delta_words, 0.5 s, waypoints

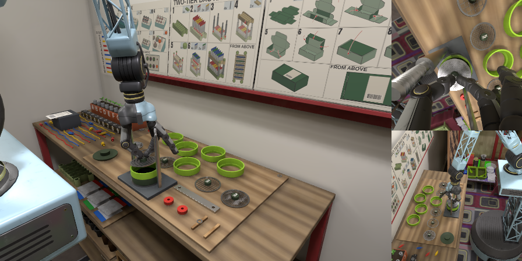R -178 371 730, 5 100 2, 94 -5 34, 0, tips 0 -15 176, 30 98 175, 0 9 178, -30 99 175. Base. Camera 1275, -1 38 93, 100 2 0

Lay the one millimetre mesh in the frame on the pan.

R right 4 down 7 near 1 tipaway 1 tipleft 1t500514494i500500500m500478489r500500500 B500500499
